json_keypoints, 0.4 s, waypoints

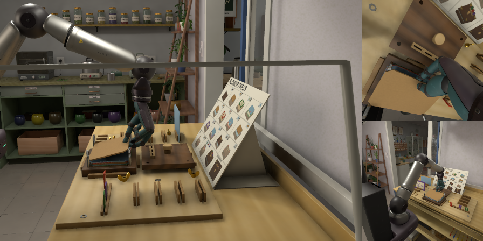R 571 0 89, -67 -1 -74, 73 -18 -66, 1, tips 14 39 125, 24 54 127, 7 56 126, -11 43 56, -22 42 51. Base. Camera 616 -1172 427, 10 97 -23, 99 -11 -1
{"arm": {"points": [651.6, 0.4, 177.9, 563.2, 1.6, 96.1, 578.7, -2.2, 82.0], "thumb": [13.9, 38.6, 124.7], "index": [24.2, 54.1, 126.7], "middle": [6.7, 55.8, 125.9], "ring": [-10.6, 42.6, 55.9], "little": [-22.2, 42.2, 50.9]}, "base": [0.0, 0.0, 0.000]}

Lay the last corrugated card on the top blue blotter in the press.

{"arm": {"points": [653.5, 1.2, 168.7, 566.2, 2.0, 85.8, 580.8, -1.5, 72.7], "thumb": [18.8, 52.6, 120.7], "index": [22.9, 47.0, 124.5], "middle": [5.8, 47.7, 121.4], "ring": [-10.8, 42.8, 55.5], "little": [-21.8, 42.3, 51.0]}}
